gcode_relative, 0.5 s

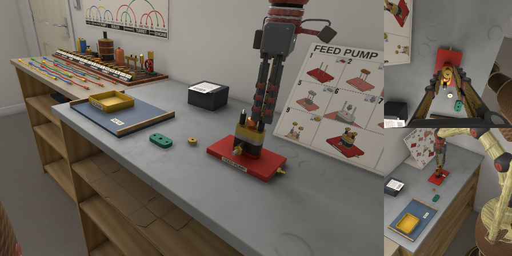R 698 20 1003, 0 0 -100, -84 -55 0, 32. Camera 312 -327 1194, 45 77 -45, 88 -48 6

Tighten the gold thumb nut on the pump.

G91 G1 X-0.2 Y0.0 Z0.1 A-0.1 B0.3 C1.0 S12.1
